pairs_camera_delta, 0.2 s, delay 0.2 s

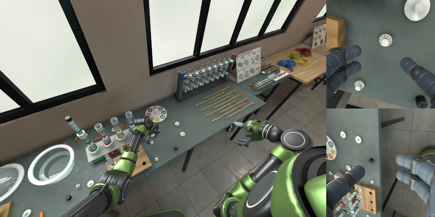R 359 134 667, -24 37 90, 52 83 -20, 41, tips 0 -29 145, 12 28 147, -12 28 147. L -78 217 958, -7 73 68, 77 -40 50, 51, tips 0 35 145, 12 -33 146, -12 -33 146. Base. Camera 1691, 0 -67 -74

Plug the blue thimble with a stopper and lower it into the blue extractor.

R: position x=+0 y=+0 z=+0 grip=+1 thumb thumb_x=+0 thumb_y=-1 thumb_z=+0 index index_x=+0 index_y=+0 index_z=+0 middle middle_x=+0 middle_y=+0 middle_z=+0 | L: position x=+2 y=+11 z=+13 rotation rx=+1.1 ry=-0.7 rz=-1.3 grip=+1 thumb thumb_x=+0 thumb_y=+0 thumb_z=+0 index index_x=+0 index_y=-1 index_z=+0 middle middle_x=+0 middle_y=-1 middle_z=+0 | base forward=+0 left=+0 turn_left=+0.0
